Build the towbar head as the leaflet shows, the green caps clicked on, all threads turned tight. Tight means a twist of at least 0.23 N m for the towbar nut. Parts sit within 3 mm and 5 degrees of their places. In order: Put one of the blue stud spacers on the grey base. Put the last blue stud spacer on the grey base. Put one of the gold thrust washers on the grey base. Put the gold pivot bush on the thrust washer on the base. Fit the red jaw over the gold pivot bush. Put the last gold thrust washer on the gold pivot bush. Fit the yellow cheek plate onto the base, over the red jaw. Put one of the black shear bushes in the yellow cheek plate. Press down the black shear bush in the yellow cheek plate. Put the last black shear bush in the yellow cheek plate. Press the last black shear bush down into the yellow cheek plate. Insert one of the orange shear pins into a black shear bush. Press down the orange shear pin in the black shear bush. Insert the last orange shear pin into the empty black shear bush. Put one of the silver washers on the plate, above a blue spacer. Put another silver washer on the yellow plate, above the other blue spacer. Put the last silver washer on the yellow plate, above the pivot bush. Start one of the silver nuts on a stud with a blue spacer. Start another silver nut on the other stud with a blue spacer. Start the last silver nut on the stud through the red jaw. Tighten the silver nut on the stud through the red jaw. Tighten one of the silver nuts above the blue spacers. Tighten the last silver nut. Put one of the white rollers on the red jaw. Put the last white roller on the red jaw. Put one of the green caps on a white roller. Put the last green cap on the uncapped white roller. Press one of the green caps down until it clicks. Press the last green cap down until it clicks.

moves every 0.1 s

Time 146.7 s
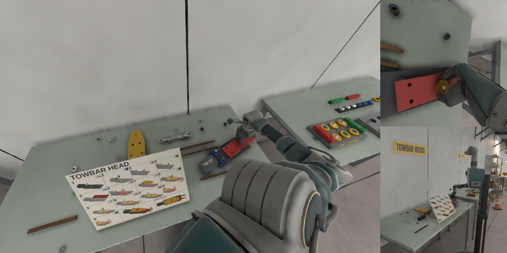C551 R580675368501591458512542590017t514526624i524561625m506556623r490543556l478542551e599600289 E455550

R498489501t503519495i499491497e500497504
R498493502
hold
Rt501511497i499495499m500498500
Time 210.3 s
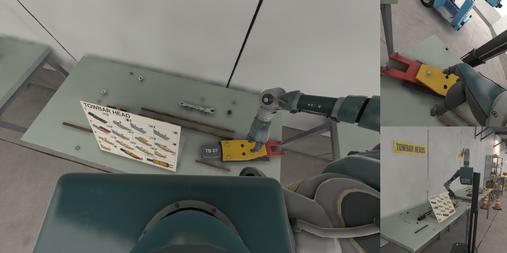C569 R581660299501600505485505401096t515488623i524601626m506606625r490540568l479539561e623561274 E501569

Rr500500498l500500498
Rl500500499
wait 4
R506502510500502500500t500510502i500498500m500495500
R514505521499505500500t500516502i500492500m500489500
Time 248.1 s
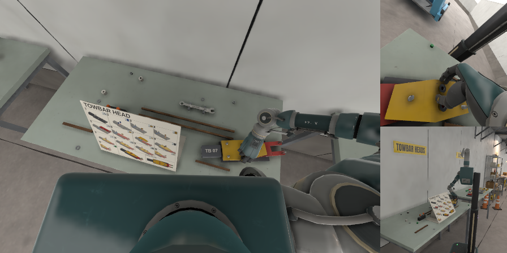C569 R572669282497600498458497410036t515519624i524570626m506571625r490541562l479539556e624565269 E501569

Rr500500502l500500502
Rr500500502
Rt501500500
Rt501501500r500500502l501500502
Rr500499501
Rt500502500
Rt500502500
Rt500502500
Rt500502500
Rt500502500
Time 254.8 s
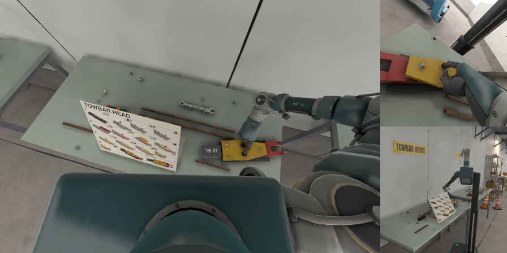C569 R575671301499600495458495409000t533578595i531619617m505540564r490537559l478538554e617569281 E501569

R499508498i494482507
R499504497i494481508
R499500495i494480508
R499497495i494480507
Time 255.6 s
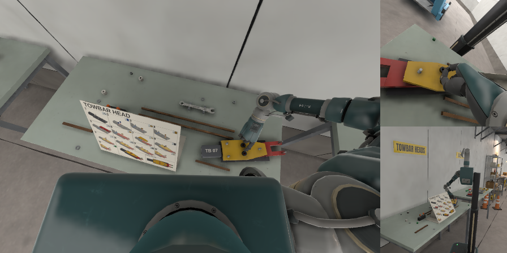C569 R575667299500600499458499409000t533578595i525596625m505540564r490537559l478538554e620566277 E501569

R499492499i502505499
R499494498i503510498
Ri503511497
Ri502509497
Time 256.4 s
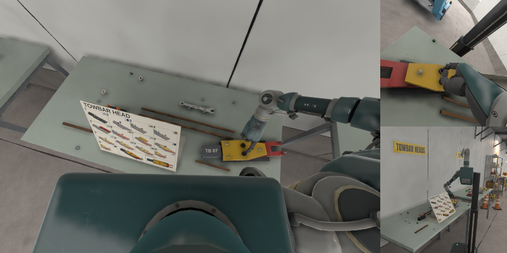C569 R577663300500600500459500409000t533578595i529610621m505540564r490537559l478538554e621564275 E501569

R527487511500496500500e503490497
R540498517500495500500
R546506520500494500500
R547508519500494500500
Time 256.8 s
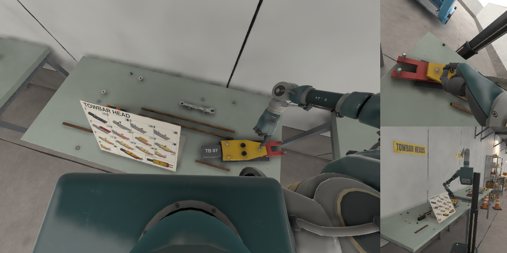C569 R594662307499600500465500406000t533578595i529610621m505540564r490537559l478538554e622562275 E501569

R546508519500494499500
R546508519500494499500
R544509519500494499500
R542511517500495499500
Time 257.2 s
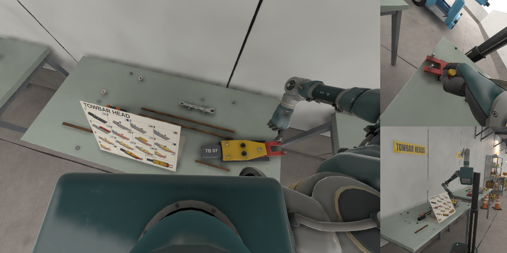C569 R613666316499600500473499404000t533578595i529610621m505540564r490537559l478538554e619565279 E501569

R531515512500496499500
R518517507501497499500
R507512503501498499500
hold
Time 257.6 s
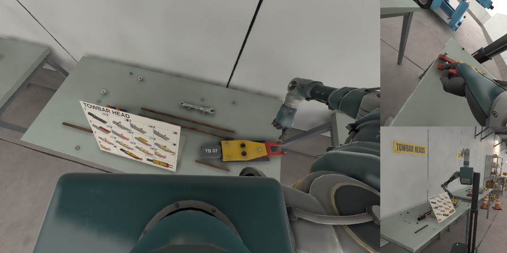C570 R621672319500600500477500403000t533578595i529610621m505540564r490537559l478538554e615570283 E501569

hold
R499499498500500500500
hold
hold
hold
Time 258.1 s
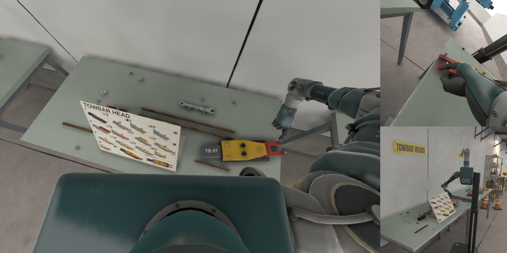C569 R621672319500600500477500403000t533578595i529610621m505540564r490537559l478538554e615570284 E501569

R498502500
R498506500
R498510500
R498511499
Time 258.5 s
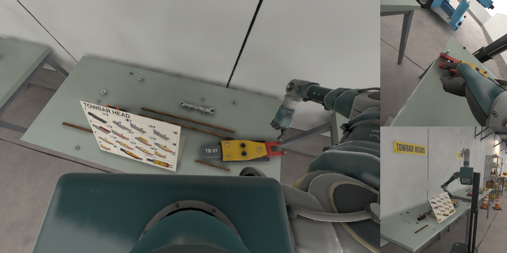C569 R621675319500600500477500403000t533578595i529610621m505540564r490537559l478538554e614572285 E501569

R498510498
R499507497
R499503496
R500500495
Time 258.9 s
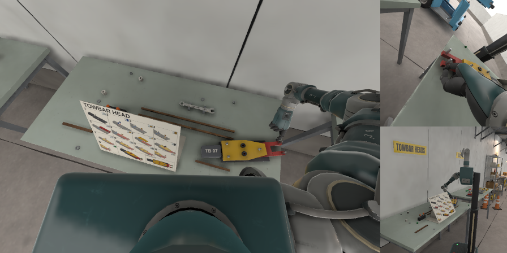C570 R621678318500600500477500403000t533578595i529610621m505540564r490537559l478538554e612575285 E501569

R500499495
R499499495
hold
R499499496
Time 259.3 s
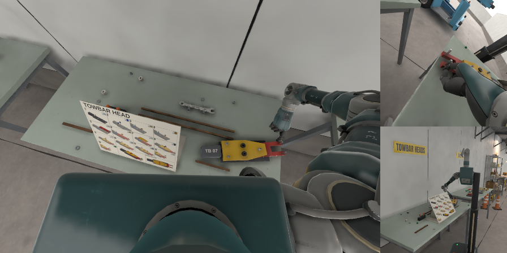C570 R621678317500600500477500403000t533578595i529608622m505540564r490537559l478538554e613574284 E501569

Ri500503499
hold
Ri500504499
hold
Ri501505498
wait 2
R499499496i501505498
Ri500506498
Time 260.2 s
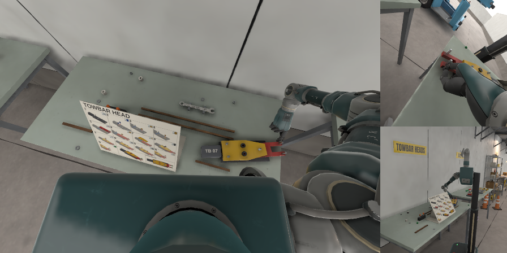C570 R621678316500600500477500403000t533578595i529608622m505540564r490537559l478538554e614574284 E501569

R499499495
hold
R498499496i500506497
hold
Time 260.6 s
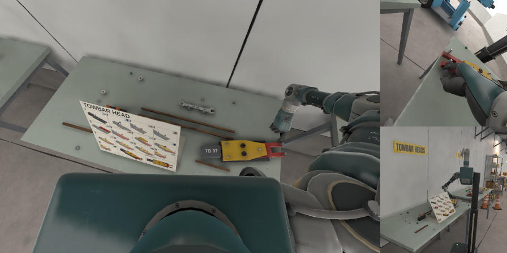C570 R621678316500600500477500403000t533578595i529609622m505540564r490537559l478538554e614573283 E501569

hold
hold
hold
R498499503
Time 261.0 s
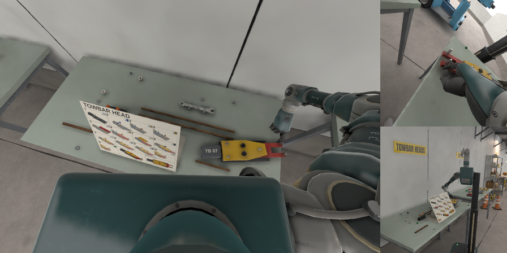C570 R621678316500600500477500403000t533578595i529611621m505540564r490537559l478538554e614573283 E501569

R498497508
R498491509i500502499
R499484506i500497502
R498477502i500495502e505484500
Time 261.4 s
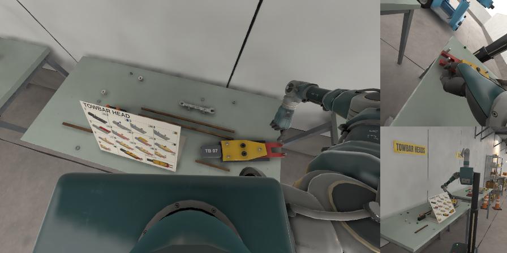C570 R621675319500600500477500403000t533578595i529614620m505540564r490537559l478538554e614573285 E501569

R497473501e507482497
R487475504500502500500
R475480507500504500500
R464480511500506500500
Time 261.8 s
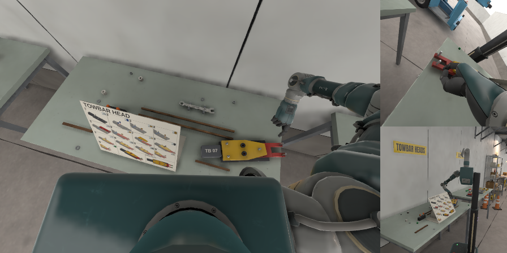C569 R616665321500600500474500403000t533578595i529610621m505540564r490537559l478538554e616566284 E501569

R458477512500507500500
R456476512500507500500
R456476512500507500500
R456476512500507500500
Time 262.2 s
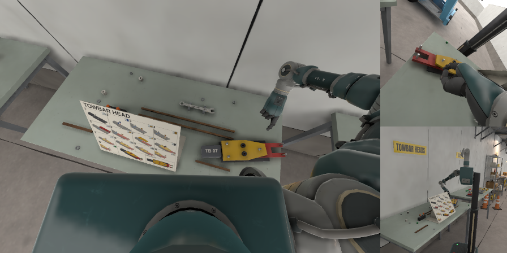C569 R598655326500600500465500406000t533578595i529610621m505540564r490537559l478538554e616562285 E501569

R457475513500508500500
R457476512500508500500
R459478511500507500500e492491512
R466481510500505500500
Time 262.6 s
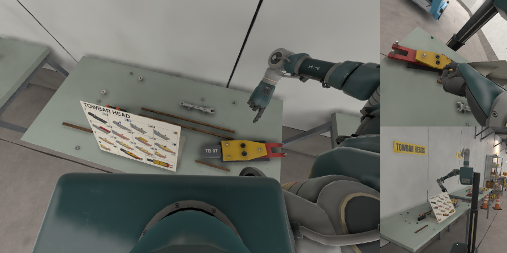C570 R581646332500600500455500411000t533578595i529610621m505540564r490537559l478538554e613559289 E501569

R474485507500504500500
R486492503
R495497500
hold
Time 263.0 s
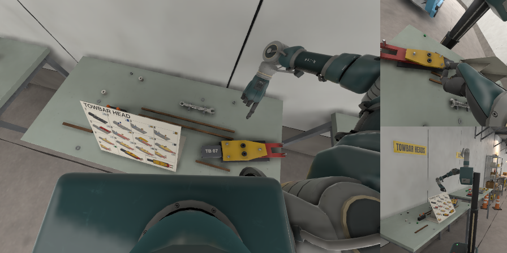C570 R574642334500600500451500413000t533578595i529610621m505540564r490537559l478538554e612558292 E501569

hold
Rt499498502
Rt498484516i498499501m500499512
Rt494456530i496498503m500509539r500500501l500500501
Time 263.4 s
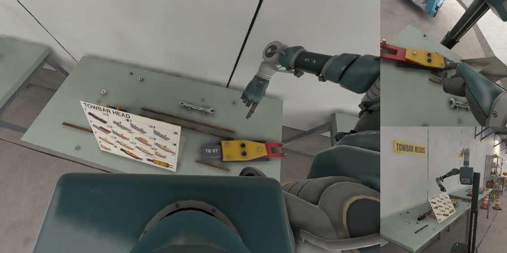C570 R574642334500600500452500413000t532571604i528609622m505538571r490537559l478538554e612558292 E501569

Rt489431529i495497503m500541557r500501503l501500502
Rt485427514i497497502m502565547r500502506l501501504
Rt487448499m502558522
Rt492473495m499533503l500501503
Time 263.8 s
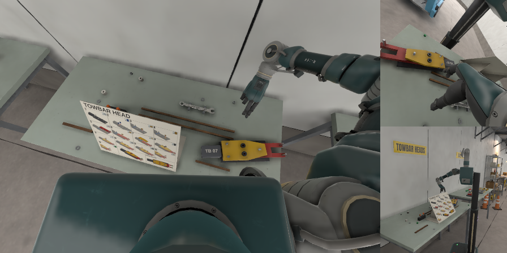C570 R574642334500600500452500412094t517493625i524605625m507600626r490539564l479539558e612558292 E501569

hold
Rr500501501
Rr500501501 B501502503
B503506514
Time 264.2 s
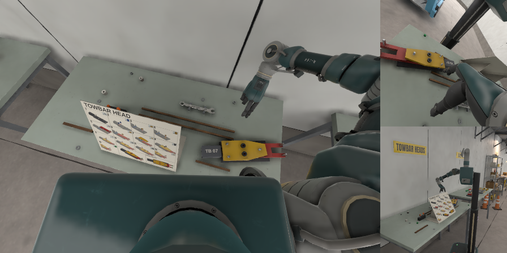C569 R574642334500600500452500412096t515488623i524605625m506606625r490540565l478539559e612558292 E501569

B507513529
B510520545
B513527557
B514531566
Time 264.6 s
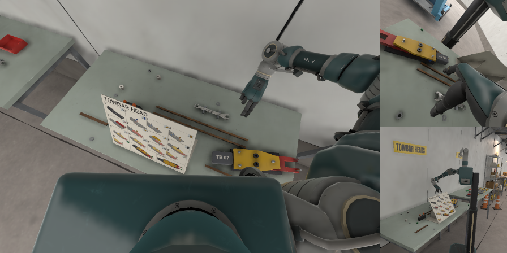C569 R573642334500600499452500413096t515488623i524605625m506606625r490540566l478539559e614558289 E501569

B516534572
B516535574
B515534573
B514531568
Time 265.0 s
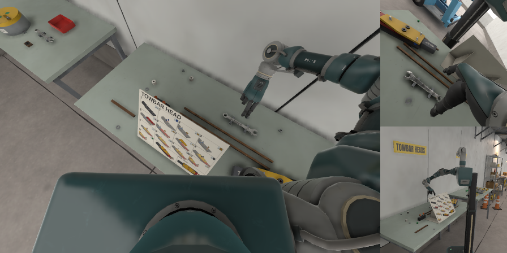C570 R574642333500600499452500412096t515488623i524605625m506606625r490540566l478539559e615558287 E501569

B512527560
B511523549
B508517536
B505509521
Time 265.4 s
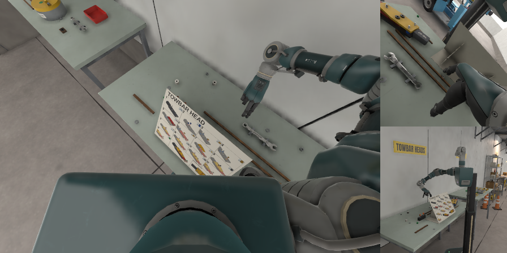C570 R575642333500600499452500412096t515488623i524605625m506606625r490540566l478539559e614558289 E501569

hold
hold
hold
hold
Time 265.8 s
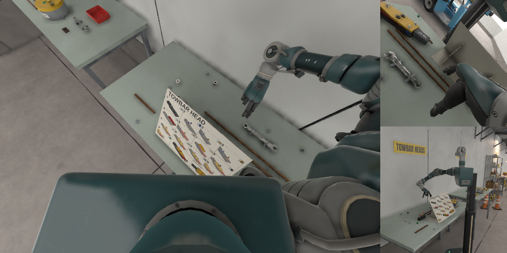C569 R574642334500600500452500413096t515488623i524605625m506606625r490540566l478539559e611558292 E501569

hold
hold
hold
hold
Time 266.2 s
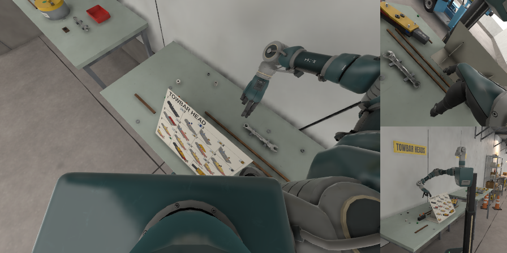C570 R574642334500600500452500412096t515488623i524605625m506606625r490540566l478539559e612558292 E501569

hold
hold
E499500
E487500
E461500
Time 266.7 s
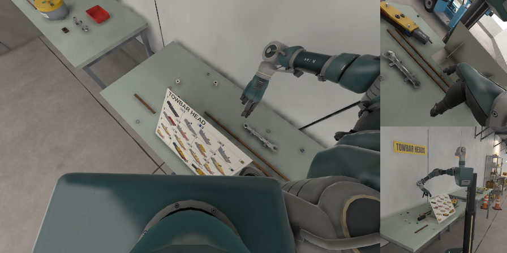C570 R573642334500600500452500412096t515488623i524605625m506606625r490540566l478539559e611558293 E501569

E426500
E394500
E373500
E367500
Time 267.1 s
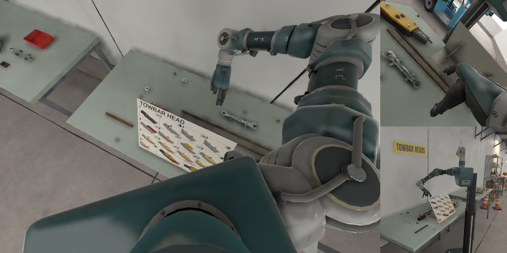C570 R533642352500600500488500401096t515488623i524605625m506606625r490540566l478539559e584558327 E479569

E377500
E401500
E437500
hold
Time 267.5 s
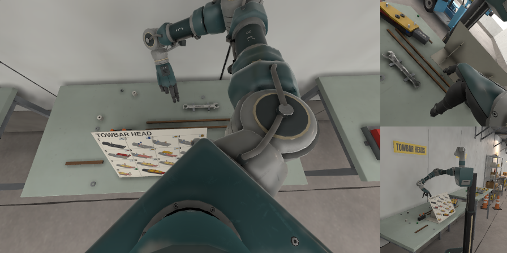C570 R480642353500600500533500406096t515488623i524605625m506606625r490540566l478539559e536558353 E453569

hold
hold
hold
hold
hold
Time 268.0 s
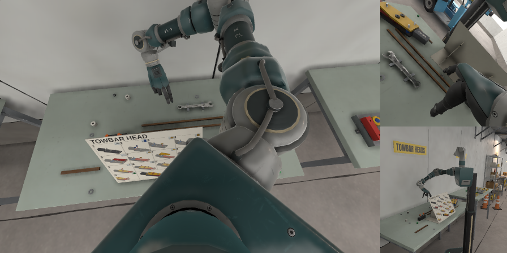C570 R475642351500600500537500407096t515488623i524605625m506606625r490540566l478539559e531558354 E451569

R486500495500502500500t500502501i500497501m500498500
R470501492500505500500t500508502i500492501m500492500
R457503489500506500500t500512501i500488500m500488500
R452503488501507500500t500514501m500488500
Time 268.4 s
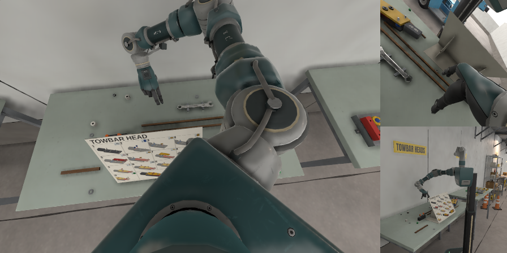C570 R462643348501600499531499405084t515496624i524593627m506597625r490540566l478539559e523560353 E451569

R450503486501508500500i500496498m500488500
R451503484500508500500i500494499m500488500
R451503481500508501500t500503498i500489500m500488500
R452502479501508501500t500507499i500487500m500488500
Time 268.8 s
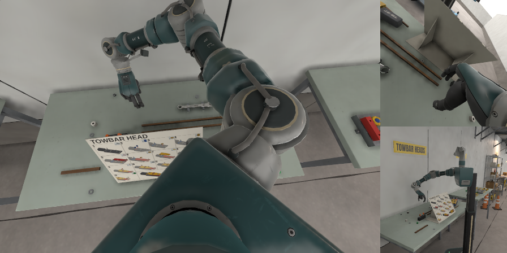C570 R441644342501600499519499402062t515505625i524584625m506582625r490540566l478539559e506564349 E451569

R454503476501508500500t500510500i500488500m500495500
R455502473500508501500t500511500i500495500m500495500
R457503470500508501500t501500500i499500500m500499500
R460503467501508501500t500505499i500497499m500494499
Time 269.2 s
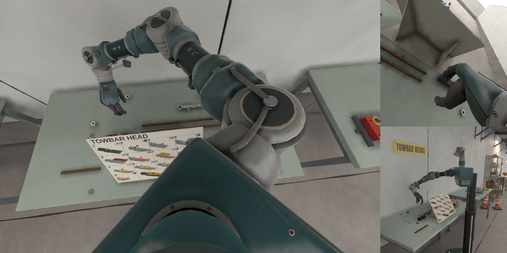C570 R422646331501600499507499400048t515514624i523577625m506576625r490540566l478539559e492567343 E451569

R464503462501507500500t500501500i500498500m500498500
R466503459501507500500t500505500e475503482
R468505458500508501500t500505500i500498500m500498500e476504482
R470509458500508501500t501515498i499493499m500493498r500500498l501501498
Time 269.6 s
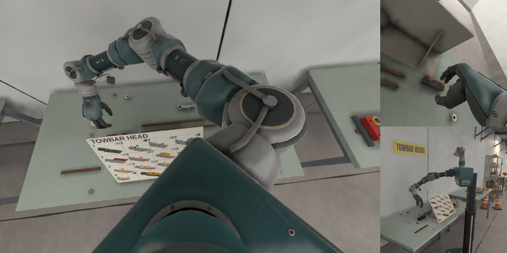C570 R408647314500600500496500400039t515519624i524574625m506573625r490540566l478539559e481569336 E451569

R474517461500508500500t500502500i500499500m500499500r499500500l501500500
R478524466500507500500t500498501i500502501m500503501r500500501l500500501
R485526477501506501500
R493524488501504501500
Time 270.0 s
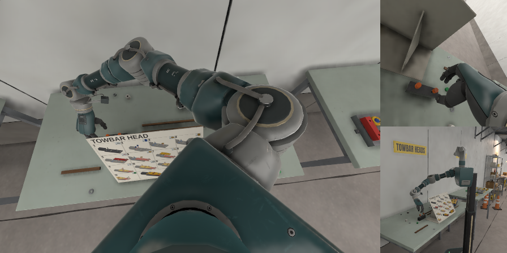C570 R400657303500600500487500401039t515520625i523574626m506574625r490540566l478539560e474575327 E451569

R499515496t500499500
R501506498
hold
hold
hold
